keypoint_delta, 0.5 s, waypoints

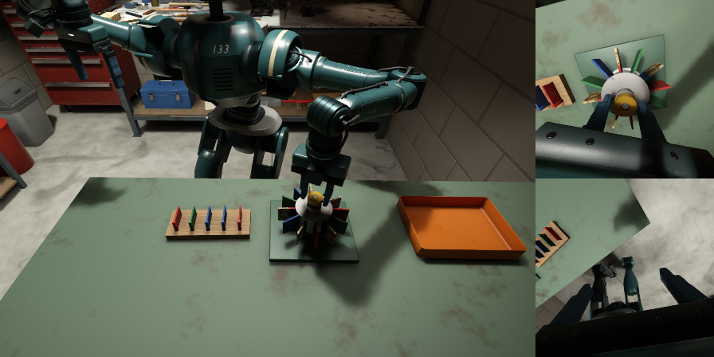R -418 289 686, 0 100 0, -91 0 41, 110. L 107 469 451, 0 100 0, 90 1 -43, 42. Base. Camera 598, 0 67 74, 100 0 0

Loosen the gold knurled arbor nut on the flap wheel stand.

R500500499 L500499500481500512520501489 B500500500
